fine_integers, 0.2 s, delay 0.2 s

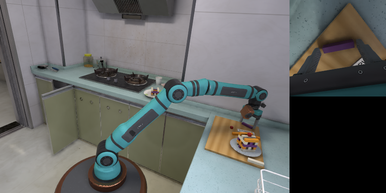R 570 -806 417, 0 0 -100, -59 -81 0, 83. Base. Camera -697 -561 1030, 85 36 -39, 41 -91 6
57003,-80625,41723,-29857,9645,5,8348,0,0,0

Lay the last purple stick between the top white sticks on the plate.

56957,-80612,41156,-29853,9672,7,8048,-7,5,1
